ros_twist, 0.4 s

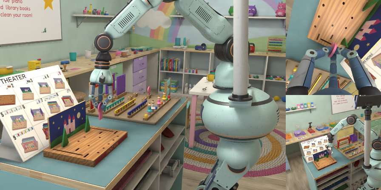R 449 356 134, 0 13 -99, 100 1 0, 2, tips 0 -13 147, 6 4 145, -6 4 146. Base. Camera -120 1361 476, 35 -90 -25, -93 -36 2

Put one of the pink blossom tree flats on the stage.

twist: {linear: {x: -0.011, y: 0.235, z: 0.005}, angular: {x: 0.00, y: 0.00, z: 0.00}}
gripper: {position: 0.000}
thumb: {thumb_x: 0.000, thumb_y: 0.002, thumb_z: -0.002}
index: {index_x: 0.002, index_y: -0.001, index_z: 0.002}
middle: {middle_x: -0.003, middle_y: -0.001, middle_z: 0.002}
cmd_vel: {linear: {x: 0.000, y: 0.000}, angular: {z: 0.000}}
